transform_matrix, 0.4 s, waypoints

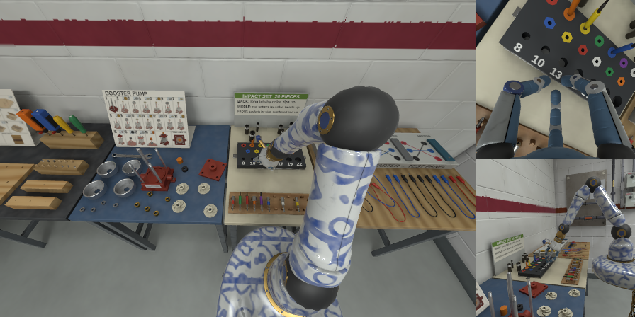R 530 46 81, 47 10 -88, 12 -99 -5, 21, tips 0 -18 147, 16 9 147, -16 9 147. Base. Camera 16 153 727, 63 2 -78, 3 -100 0
matrix: 0.875 0.123 0.468 0.530 0.087 -0.991 0.099 0.046 0.476 -0.046 -0.878 0.081; gripper: 0.021; thumb: 0.000 -0.018 0.147; index: 0.016 0.009 0.147; middle: -0.016 0.009 0.147
base: 0.000 0.000 0.000

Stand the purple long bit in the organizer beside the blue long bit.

matrix: 0.995 0.098 0.030 0.442 0.095 -0.991 0.091 0.052 0.039 -0.088 -0.995 0.077; thumb: 0.000 -0.019 0.147; middle: -0.015 0.009 0.146
